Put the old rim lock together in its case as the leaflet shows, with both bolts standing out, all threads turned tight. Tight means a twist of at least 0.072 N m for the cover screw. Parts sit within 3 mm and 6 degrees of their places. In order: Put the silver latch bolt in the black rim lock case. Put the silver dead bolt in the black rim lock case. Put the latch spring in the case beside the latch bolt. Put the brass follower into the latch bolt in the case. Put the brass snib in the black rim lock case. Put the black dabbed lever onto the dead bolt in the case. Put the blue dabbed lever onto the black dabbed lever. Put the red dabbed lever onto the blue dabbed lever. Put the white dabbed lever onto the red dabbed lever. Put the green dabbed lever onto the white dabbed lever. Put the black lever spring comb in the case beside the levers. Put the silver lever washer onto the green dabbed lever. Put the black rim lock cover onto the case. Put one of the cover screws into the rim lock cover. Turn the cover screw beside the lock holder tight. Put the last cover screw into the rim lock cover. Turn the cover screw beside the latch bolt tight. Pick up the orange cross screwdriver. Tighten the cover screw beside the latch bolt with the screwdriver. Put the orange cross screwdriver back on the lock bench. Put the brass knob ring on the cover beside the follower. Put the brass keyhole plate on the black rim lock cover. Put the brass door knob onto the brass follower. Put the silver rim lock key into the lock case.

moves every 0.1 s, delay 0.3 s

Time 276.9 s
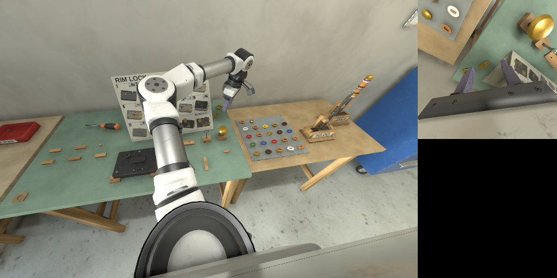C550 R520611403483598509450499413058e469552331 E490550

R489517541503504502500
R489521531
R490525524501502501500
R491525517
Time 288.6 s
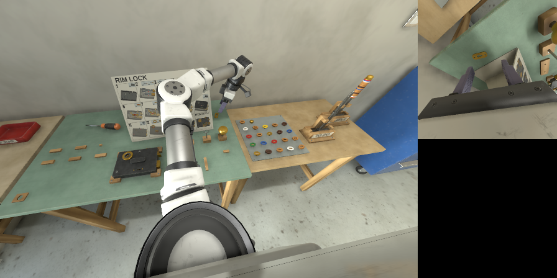C550 R510620408466594504485499401061e475557333 E490550

R494514501
R497505500
R499500500500500500500
hold
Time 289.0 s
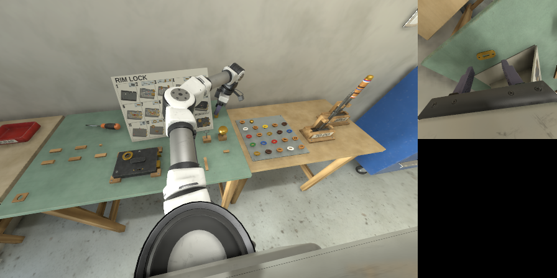C550 R506628411466594505485499401061e475562334 E490550

hold
R500507500
R500513500
R500516500
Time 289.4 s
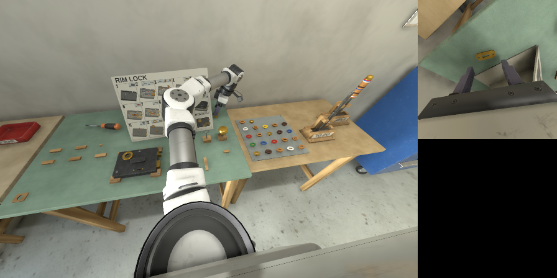C550 R506628411466594505485499401061e475562334 E490550

R500513501
R500510500
R500507500
R500505500
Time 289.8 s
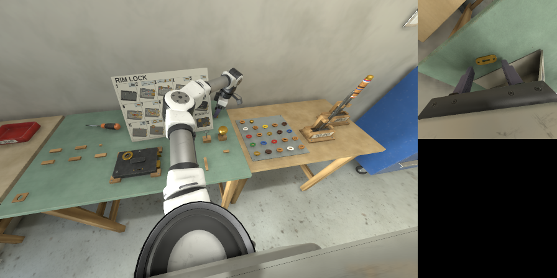C550 R506633411466594505485499401061e475564334 E490550

hold
hold
R500500500500500499460
R500500500500500499460
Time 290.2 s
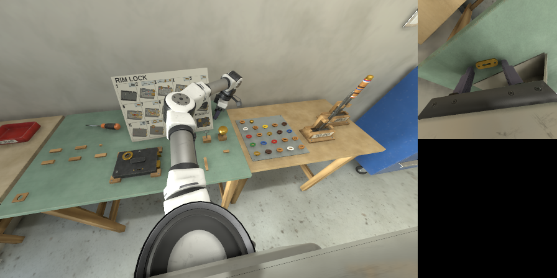C550 R506635411466594505485499401061e475565335 E490550

R500500500500500500460
R500500500500500500460
R500500500500500500490
R500500500500500500490
R500500500500500500490
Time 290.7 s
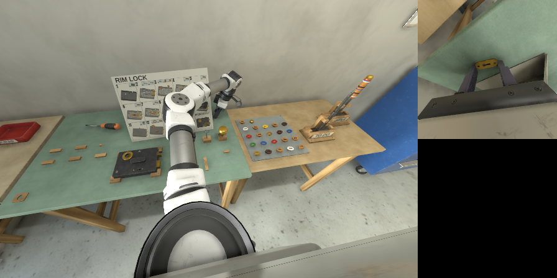C550 R506635411467594505485500401046e475565335 E490550

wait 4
R503490499
R508480497
R516468487500502500500
R521463475500504500500
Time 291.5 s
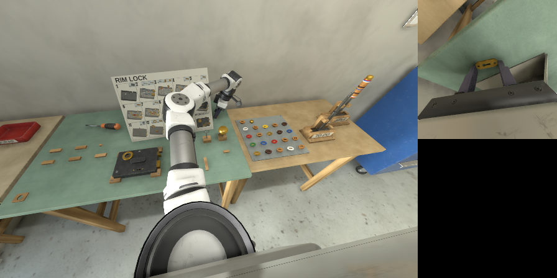C550 R506634411467594505485500401046e475565334 E490550

R521463461500506500500
R520468451500507500500
R518473444499508501500
R515475441499509501500e477480486
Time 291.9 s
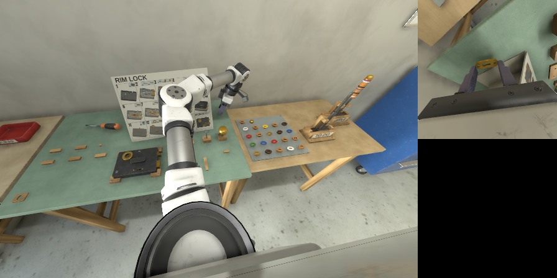C550 R514620402467594507480500402046e471556332 E490550

R506479440499511500500
R494482440499514500500
R478488443499516500500
R466493447499517500500
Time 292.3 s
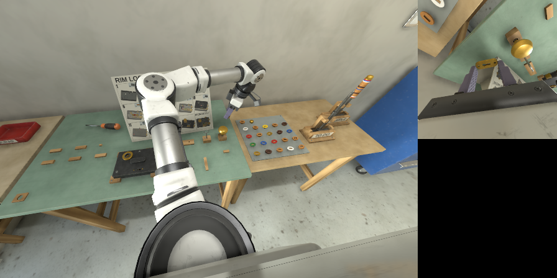C550 R520610379468594511467500406046e461547326 E490550

R455499455499517500500
R448502462499517500500
R443506468500517500500
R441508471500517500500
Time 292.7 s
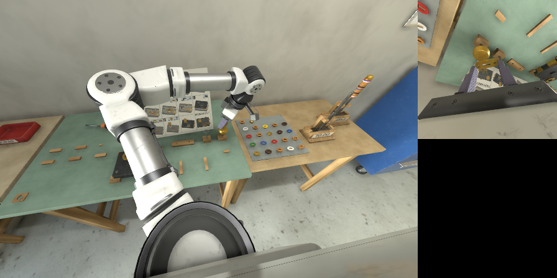C550 R506607356472594519444500417046e442542312 E490550

R441508473500516501500
R441508474499516501500
R441508474499516501500
R441509474499516500500
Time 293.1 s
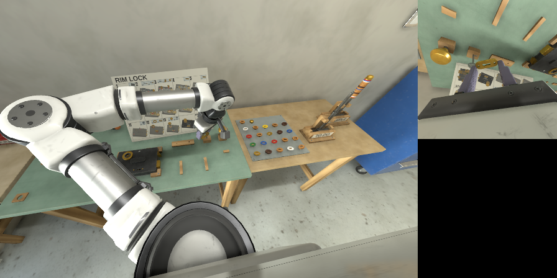C550 R485609346477594524428500431046e420545288 E490550

R441508474500516501500
R440508473500516501500
R441509473500516501500
R442510474499516500500e503530421
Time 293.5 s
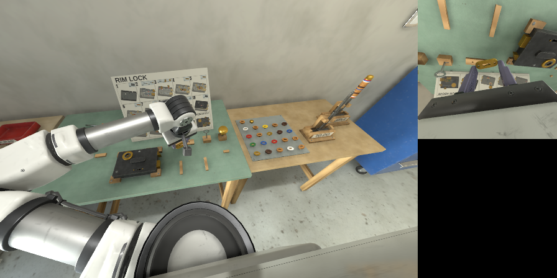C550 R462612335483594529414500448046e408553255 E490550

R447510476499515500500
R453511479500513501500
R461512482500511501500
R468514485500509501500
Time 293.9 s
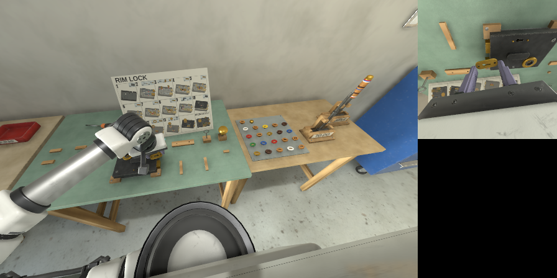C550 R440616324490594532405501468046e409565223 E490550

R479516490500506500500
R489517495500503500500
R496511498
hold
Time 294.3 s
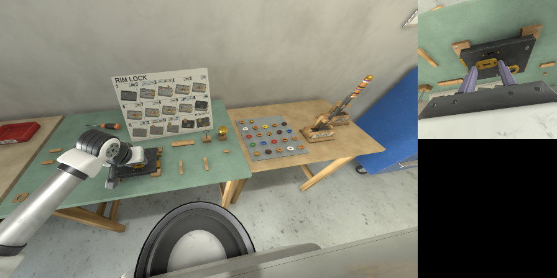C550 R426623318494594533402501481046e413571210 E490550

R500500500
hold
hold
R500502501499500500500
R500504501498500500500
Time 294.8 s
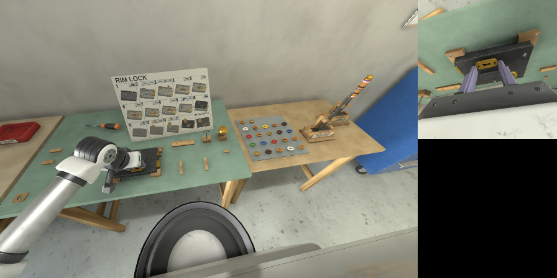C550 R426625318494594533402500482046e413573209 E490550

R500506501
R500506500
R501504500
R500502500
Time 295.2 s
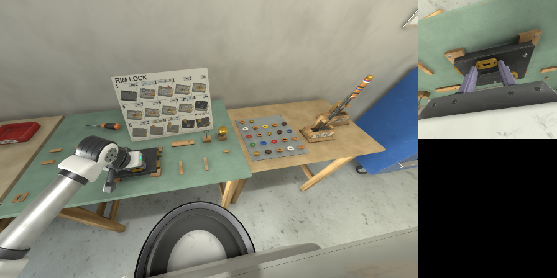C550 R426626318494595532402500482046e413572210 E490550

hold
hold
hold
R500500500500500500510
R500500500500500500507
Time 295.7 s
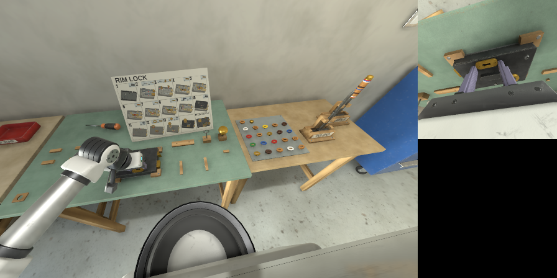C550 R426627318494595532402500482046e413573211 E490550

hold
hold
hold
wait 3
R500490500
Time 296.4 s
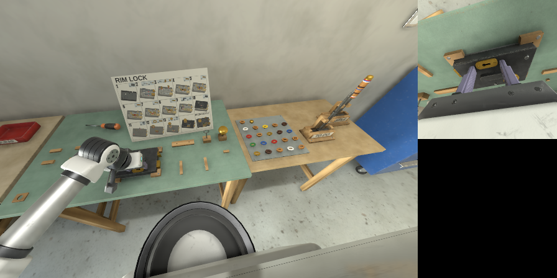C550 R426627318494595532402500482053e413573211 E490550

R502479501499500500508
R512471506498498500500
R524470512497495499500
R538475521496490499500
R549482526495487499500
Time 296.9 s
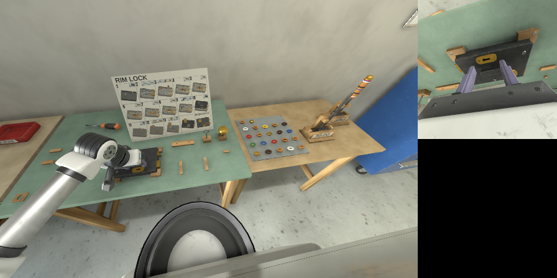C550 R428619320494595530402500480055e412569213 E490550

R556488529495486498500
R557491530495486497500
R556492530495486497500
R556492530495486497500
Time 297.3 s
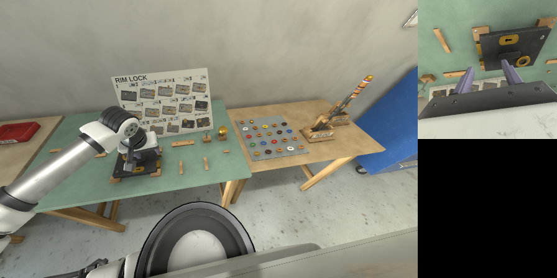C550 R445612328491597523406499466061e408556235 E490550

R557492530495486497500
R558492529495486496500
R558492529496486496500
R557492530496485496500
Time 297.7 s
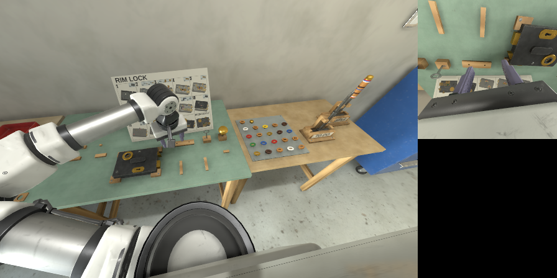C550 R467609341491599514415499448061e411547266 E490550

R557492530496486495500
R557493529496486495500
R552497526496487495500
R546501523497489496500
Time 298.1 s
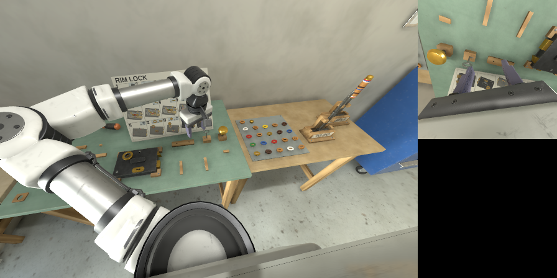C550 R493605354495600505429500430061e424543292 E490550

R537507520498491497500
R531511516499493497500
R520516511499495498500
R510516506
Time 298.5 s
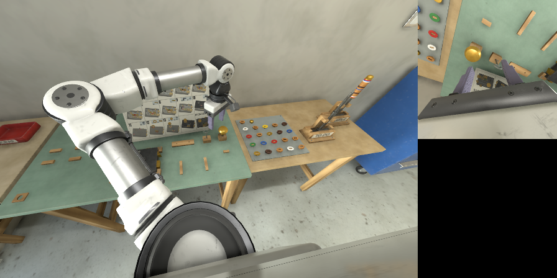C550 R509606363498600500439499421061e437543309 E490550

R503511502500499499500
hold
hold
R499500500
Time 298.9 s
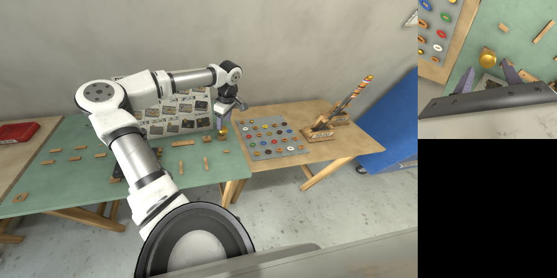C550 R514612366500600499443499418061e441546314 E490550

hold
hold
R500510499
R500520499
R500525499
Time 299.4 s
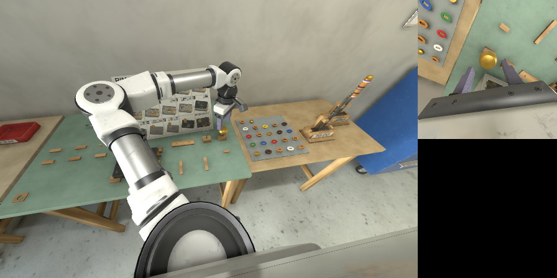C550 R514612366501600499443500418061e441546313 E490550

R500523500501500501500
R500521500
R500519500
R500515500
